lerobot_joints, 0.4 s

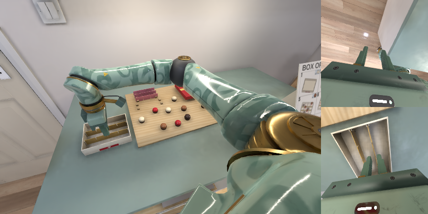R joints 101 31 -87 96 -129 111 -36, 546 -132 853, 0 0 -100, -90 43 0, 16. L joints 95 39 -70 97 131 -131 -103, 551 202 899, 0 -1 -100, -45 -89 1, 38. Torso joints 199. Base. Head -46 42. Camera 189 -60 1239, 51 -54 -66, -72 -69 0
{"right_j1.pos": 100.9, "right_j2.pos": 31.4, "right_j3.pos": -87.2, "right_j4.pos": 95.7, "right_j5.pos": -129.3, "right_j6.pos": 110.6, "right_j7.pos": -36.2, "right_grip.pos": 15, "left_j1.pos": 94.7, "left_j2.pos": 39.3, "left_j3.pos": -70.0, "left_j4.pos": 97.3, "left_j5.pos": 131.4, "left_j6.pos": -131.0, "left_j7.pos": -103.0, "left_grip.pos": 35, "t1.pos": 199.2, "forward.pos": 0.0, "left.pos": 0.0, "turn_left.pos": 0.0, "pan.pos": -46.4, "tilt.pos": 41.7}

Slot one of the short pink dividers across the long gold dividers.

{"right_j1.pos": 105.7, "right_j2.pos": 41.1, "right_j3.pos": -88.6, "right_j4.pos": 93.1, "right_j5.pos": -125.8, "right_j6.pos": 111.6, "right_j7.pos": -48.7, "right_grip.pos": 15, "left_j1.pos": 94.7, "left_j2.pos": 39.3, "left_j3.pos": -70.0, "left_j4.pos": 97.3, "left_j5.pos": 131.4, "left_j6.pos": -130.9, "left_j7.pos": -103.0, "left_grip.pos": 35, "t1.pos": 199.2, "forward.pos": 0.0, "left.pos": 0.2, "turn_left.pos": 0.0, "pan.pos": -46.3, "tilt.pos": 41.6}
